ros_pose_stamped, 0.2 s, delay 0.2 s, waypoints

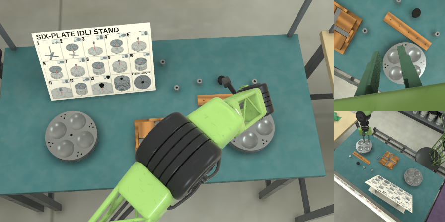R 985 218 227, 7 37 -93, 97 21 15, 32. Base. Camera 502 -48 1497, 23 27 -93, 79 -62 1
pose: {position: {x: 0.9854, y: 0.2182, z: 0.2266}, orientation: {x: -0.606, y: -0.772, z: -0.170, w: 0.090}}
gripper: {position: 0.0318}
base: {forward: 0.0000, left: 0.0000, turn_left: 0.000}

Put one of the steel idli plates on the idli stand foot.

pose: {position: {x: 1.0467, y: 0.1829, z: 0.2066}, orientation: {x: -0.455, y: -0.810, z: -0.325, w: 0.174}}
